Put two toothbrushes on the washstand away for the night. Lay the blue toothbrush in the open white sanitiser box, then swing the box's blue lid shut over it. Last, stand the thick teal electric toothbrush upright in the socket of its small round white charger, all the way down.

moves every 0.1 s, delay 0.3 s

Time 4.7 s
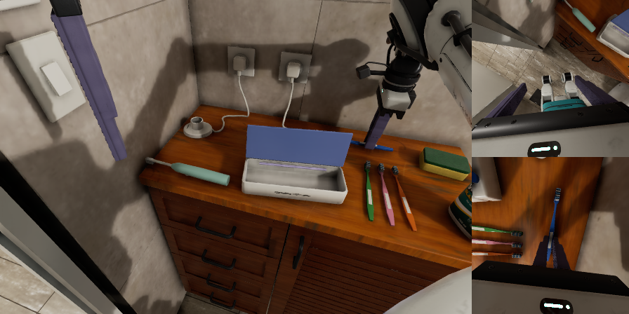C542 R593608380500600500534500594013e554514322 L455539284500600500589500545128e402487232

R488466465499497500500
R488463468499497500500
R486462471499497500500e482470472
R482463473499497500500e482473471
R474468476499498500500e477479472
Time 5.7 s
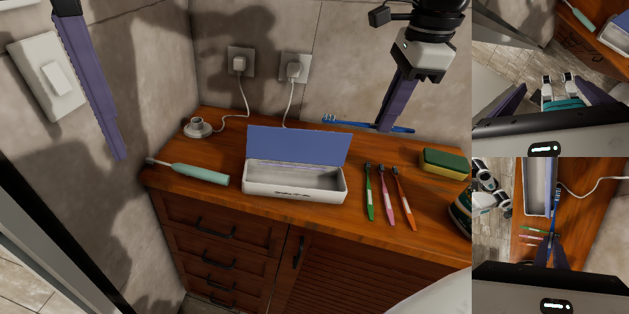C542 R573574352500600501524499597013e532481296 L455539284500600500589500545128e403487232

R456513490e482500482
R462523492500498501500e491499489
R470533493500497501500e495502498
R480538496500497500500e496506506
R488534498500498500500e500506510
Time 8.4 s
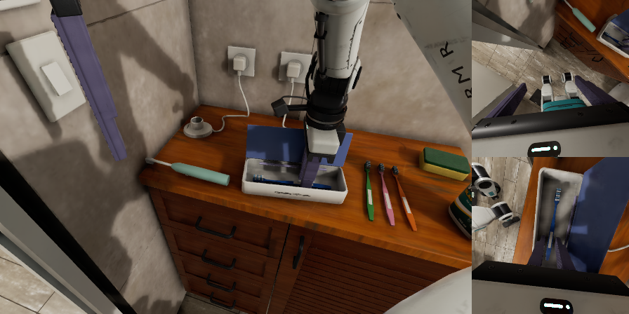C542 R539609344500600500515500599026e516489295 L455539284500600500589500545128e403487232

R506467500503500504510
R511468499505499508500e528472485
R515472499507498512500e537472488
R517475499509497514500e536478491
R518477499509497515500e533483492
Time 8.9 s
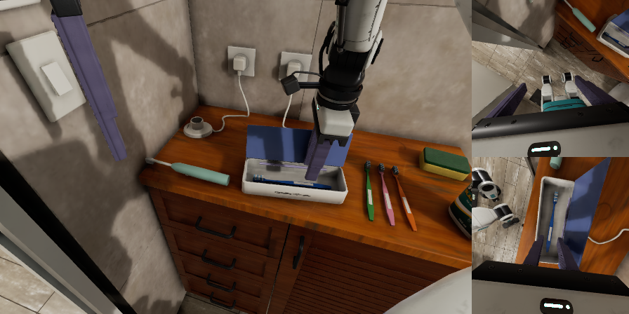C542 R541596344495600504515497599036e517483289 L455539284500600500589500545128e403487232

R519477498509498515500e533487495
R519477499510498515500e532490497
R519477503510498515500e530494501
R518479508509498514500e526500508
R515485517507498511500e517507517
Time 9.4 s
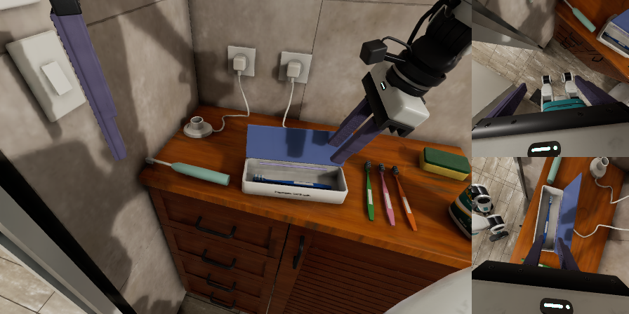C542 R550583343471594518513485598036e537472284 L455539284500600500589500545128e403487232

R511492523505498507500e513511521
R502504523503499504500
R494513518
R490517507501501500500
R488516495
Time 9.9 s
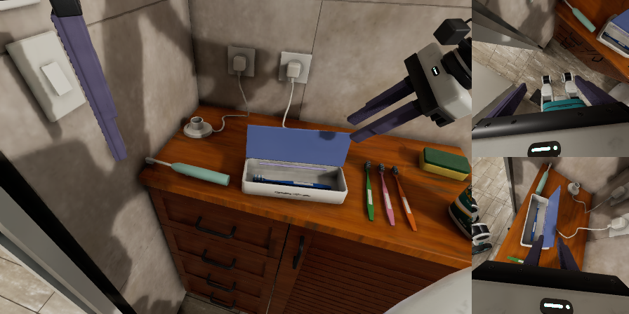C542 R559574351449580531514472595036e549473289 L455539284500600500589500545128e403487232

R491511486501500500500
R494507480502500499500
R496509476504500499500e492497494
R497513476506500499500e494500499
R498519478506500499500
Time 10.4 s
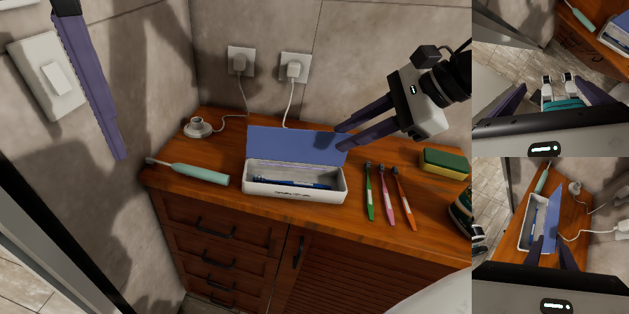C542 R554582350448579533515471594036e550475293 L455539284500600500589500545128e403487232

R499522480506500499500
R500523483506500499500
R501522486505500499500
R501517488
R501510489501499500500
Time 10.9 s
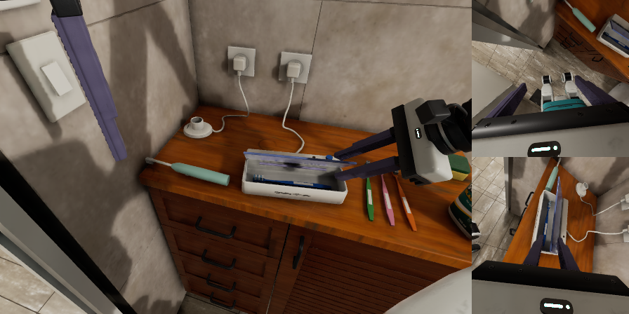C542 R552591338450576542514460590036e552474292 L455539284500600500589500545128e402487232

R501505490
R500501493
hold
R500500499
hold
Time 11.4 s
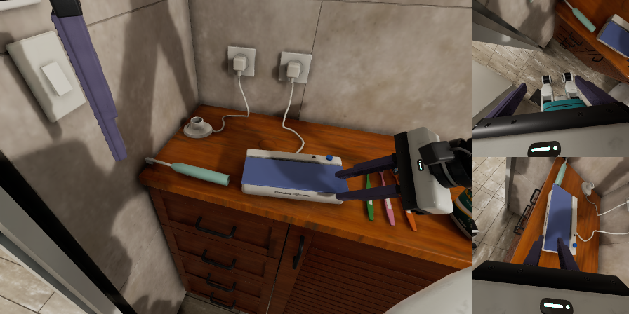C542 R553598332450574544514456589036e559478296 L455539284500600500589500545128e402487232

hold
R499493502499501499500
R498487506497501497500
R495483516493502494500
R493483527489503492500
R489488537487503491500
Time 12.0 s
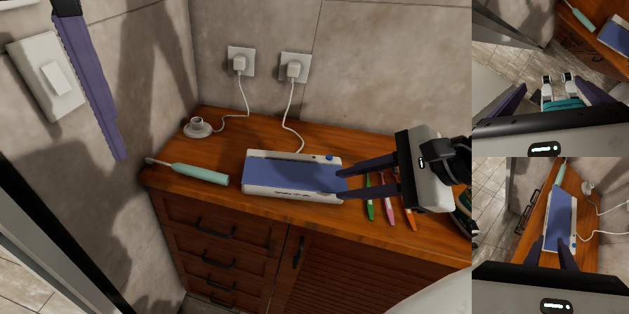C542 R553596332451576544514457589036e558476295 L455539284500600500589500545128e402487232

R486495544486504490500
R480498544485505489500
R474499540485505489500
R466500533486505490500
R461501526486505490500
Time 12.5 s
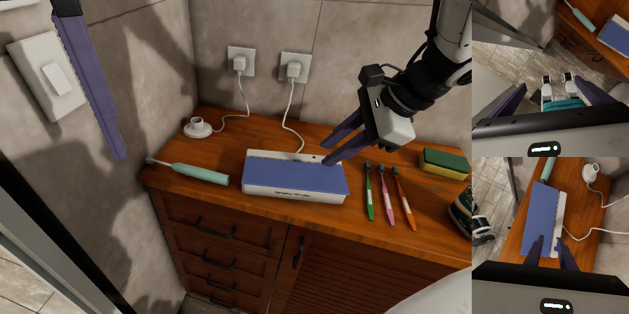C542 R547589351468591527513476596036e531478291 L455539284500600500589500545128e403487232

R456502517486505490500
R452503507486505490500e479529506
R450504498486505489500e488521505
R450504492487505490500e493519507
R451503488487504491500e493524509
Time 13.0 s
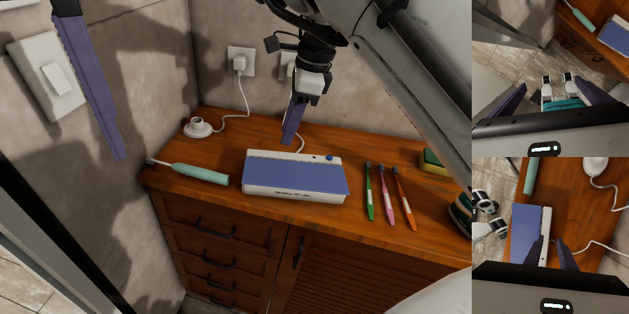C542 R526590365489599500519502598036e510497297 L455539284500600500589500545128e403487232

R450503486488504492500e493529511
R449504486491503494500e494529509
R449505486495502496500e495524507
R452507488498501499500e495521505
R457510490
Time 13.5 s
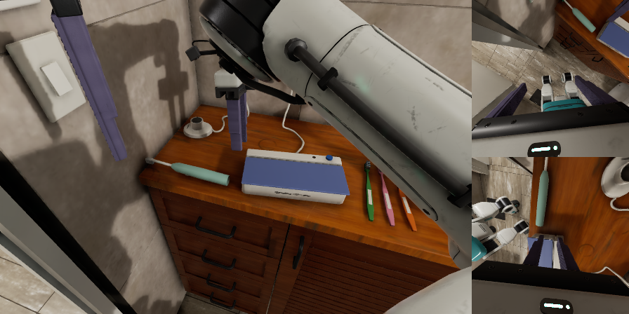C542 R498592359507597476529521593036e504511302 L455539284500600500589500545128e403487232

R469511493
R481510497
R491506499
hold
hold
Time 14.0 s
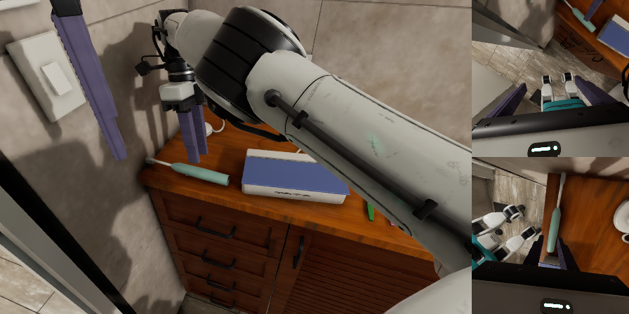C542 R477597354509596473530523592036e502524304 L455539284500600500589500545128e403487232

hold
R500503500
R500508500
R500514500
R500517501499500500500
R500518501
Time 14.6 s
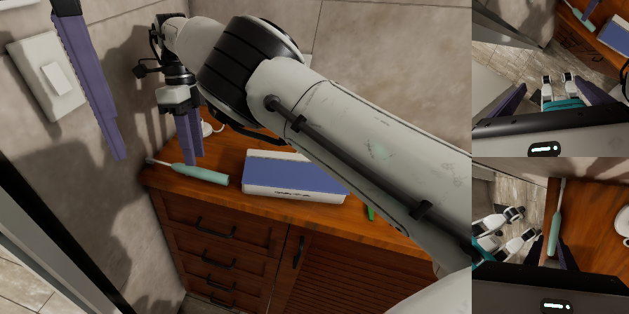C542 R475598354509596473530524592036e502525305 L455539284500600500589500545128e403487232

R500517500
R499512500
R499507500
R500503501
R500501500
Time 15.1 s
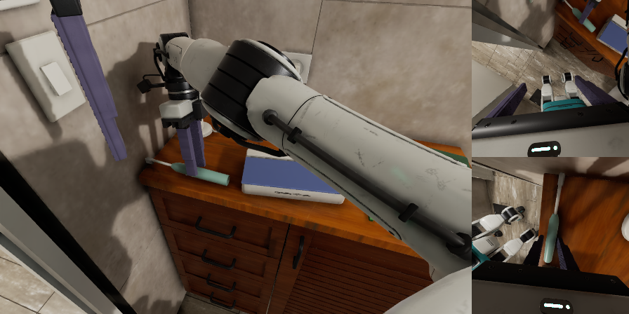C542 R475607354509595472530525592036e502531306 L455539284500600500589500545128e403487232

hold
R500500500500499500464
hold
R500500500500500500500
hold
hold
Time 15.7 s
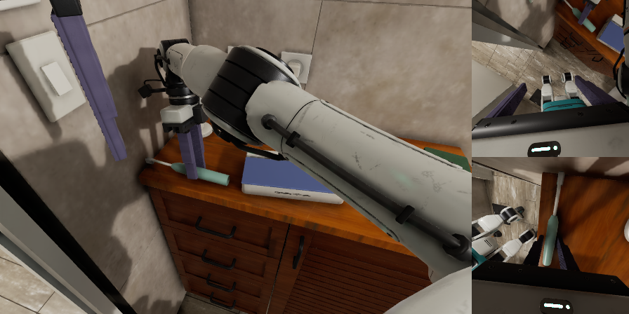C542 R475609354509596472530524592036e502532306 L455539284500600500589500545128e403487232

hold
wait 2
R502492500
R503483501501500501500
R504475505502500503500
R505471510502501506500
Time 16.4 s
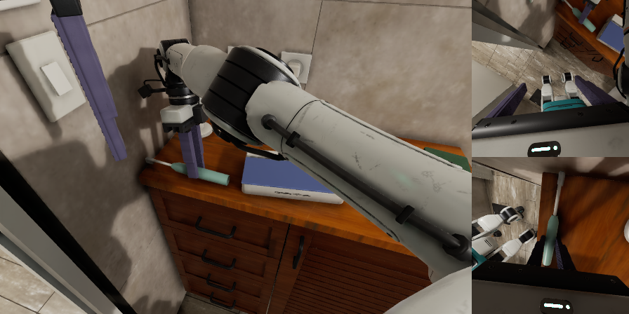C542 R475609354509596472530524592027e502532306 L455539284500600500589500545128e403487232

R505474516504502510500
R504481519506502514500
R503485520507502515500
R502487522508502516500
R502488523508502517500
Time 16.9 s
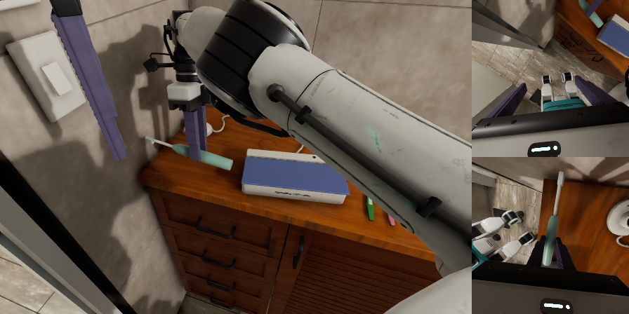C542 R477597358499597476529523593027e502521304 L455539284500600500589500545128e403487232

R502488522508502517500e508487501
R502487522508502517500e507492502
R502487522508502517500e508495504
R503487523508502517500e510497507
R502487523508502517500e510499508
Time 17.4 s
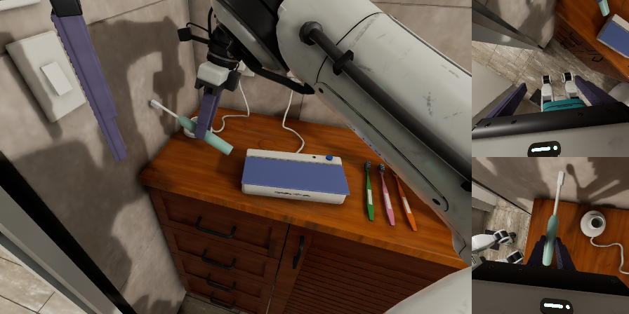C542 R478589370467594491526518595027e507509303 L455539284500600500589500545128e402487232

R500486524508502517500e509504509
R498487523508502517500e508508510
R497487524507502517500e511509511
R495487524507502517500e510512512
R492488523508503517500e506516512
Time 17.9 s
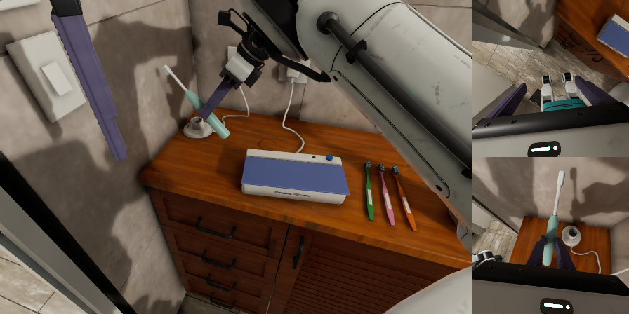C542 R479582383438579506524512596027e512509307 L455539284500600500589500545128e403487232

R489489522508503517500e504520511
R486490521508502517500e503524510
R485493520508502518500e503527509
R486498516508502517500
R488503512507502515500
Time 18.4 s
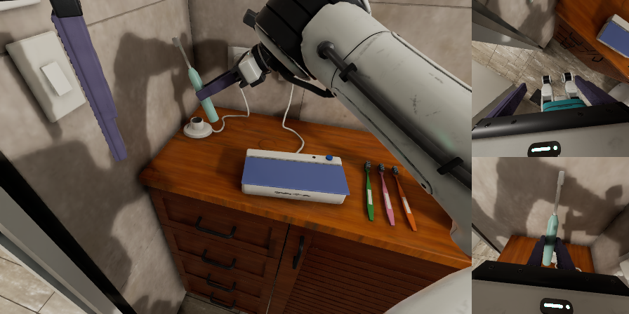C542 R476576396417553519525506597027e516517313 L455539284500600500589500545128e403487232

R493504507505502512500
R497505503503502508500
hold
R500501500500500501500
hold
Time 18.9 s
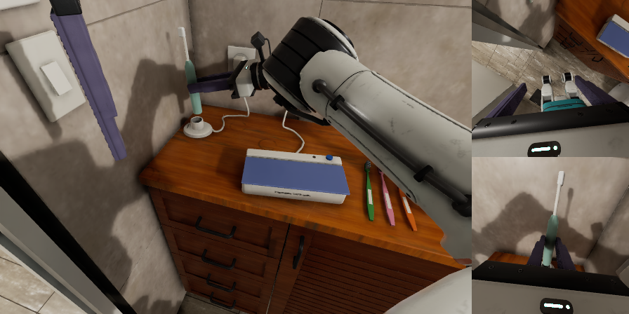C542 R469575404407525527527500596027e520529318 L455539284500600500589500545128e403487232

R500500499
hold
hold
R500503500
R500506500
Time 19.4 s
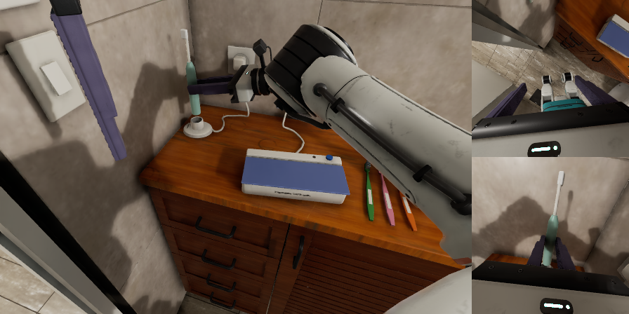C542 R469576404406521528528500596027e520530318 L455539284500600500589500545128e403487232

R500510500500500501500
R500512500
R500514500501500501500
R500513500
R501513500
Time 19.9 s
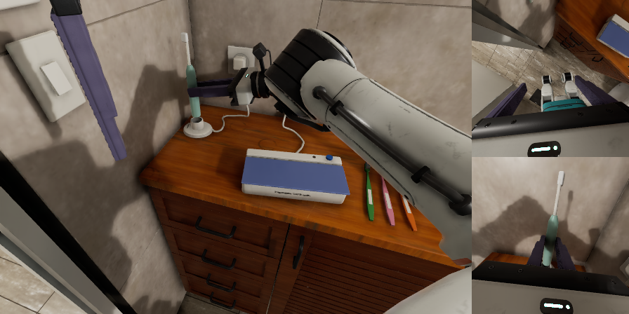C542 R469579404406521527528500596027e521532318 L455539284500600500589500545128e403487232

R500513500
R500510500
R500506499
R500502499
hold
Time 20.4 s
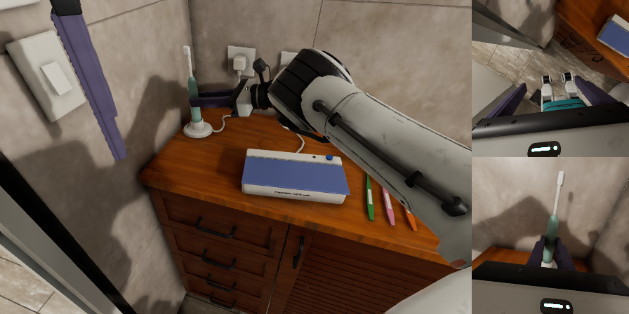C542 R469586404406520528528500596027e522538320 L455539284500600500589500545128e403487232

R500502500
hold
R500502500499500499525
hold
hold
hold
